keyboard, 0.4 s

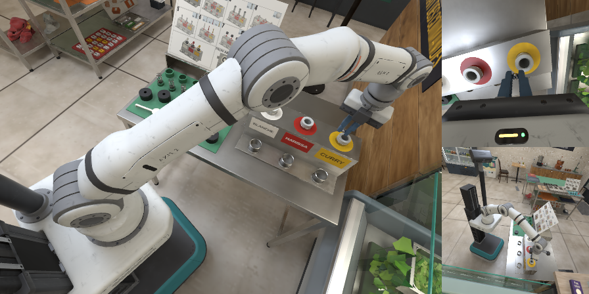R 425 495 384, 0 100 0, 80 0 -60, 12. Base. Camera 687, 7 85 52, 100 -9 0

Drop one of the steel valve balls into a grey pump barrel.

> d15 f9 s2 x12
